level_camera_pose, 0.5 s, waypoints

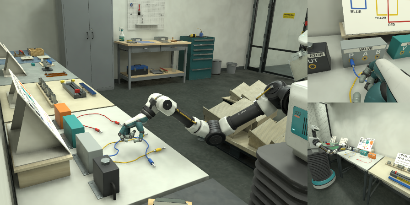R -82 532 1029, -3 84 -55, -100 -2 2, 11, tips 18 29 106, 17 66 108, 6 43 74, -10 40 66, -22 39 60. Base. Camera 612, 1 32 95, 100 -3 0
R479633507497584445400498502011t500500500i500500500m500500500r500500500l500500500 B500500500

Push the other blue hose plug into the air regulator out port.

R496639513522586453410500457011m500500499
